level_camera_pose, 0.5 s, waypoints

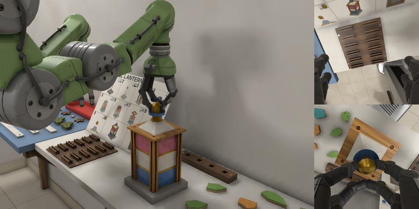R 8 291 915, 0 100 0, -93 0 36, 20, tips 19 -18 145, 18 19 146, -18 4 140, -18 -5 141. L -276 337 1138, 0 100 0, 46 0 -89, 126, tips 18 74 147, 18 -74 147, -18 -74 147, -18 74 147. Base. Camera 561, 0 30 95, 100 -1 0
R502573479500600500407500536020t500500500i500500500m500500500r500500500 L431584535500600500546500411126t500500500i500500500m500500500r500500500 B500500500

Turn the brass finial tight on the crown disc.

R505573477500600500466500594006t500541474i500446457m500463469r500538469
